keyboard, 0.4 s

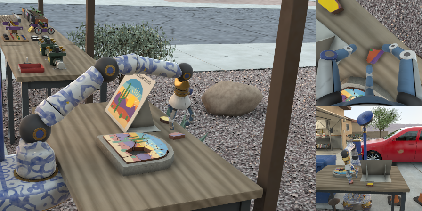R 120 645 1832, -3 96 28, 50 25 -83, 70, tips 0 -43 146, 37 21 146, -37 22 147. Base. Camera 709, 2 30 95, 100 -6 0

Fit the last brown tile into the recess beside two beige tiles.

> r1 s7 k6 q14 l4
